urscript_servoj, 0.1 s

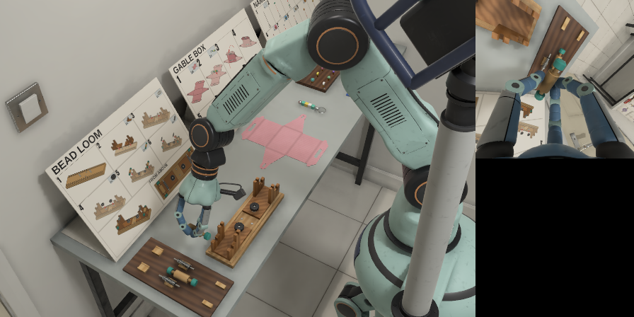R joints -21 26 112 37 33 -100, 413 263 141, -1 39 -92, -1 92 39, 13, tips 0 -27 152, 6 5 146, -7 5 147. Torso joints 291. Base. Camera -47 796 1070, 38 -60 -71, -85 -53 0
servoj([-0.3701, 0.4605, 1.9508, 0.6413, 0.5728, -1.7491])
rq_move(232)
set_thumb([0.000, -0.027, 0.152])
set_index([0.006, 0.005, 0.146])
set_middle([-0.007, 0.005, 0.147])
set_torso([0.291])
set_base([0.000, 0.000, 0.0000])

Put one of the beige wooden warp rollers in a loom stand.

servoj([-0.2430, 0.4516, 2.1142, 1.0459, 0.5994, -2.2608])
rq_move(255)
set_thumb([0.000, -0.022, 0.151])
set_index([0.001, -0.001, 0.143])
set_middle([-0.003, 0.000, 0.143])
set_base([0.000, 0.000, -0.0002])
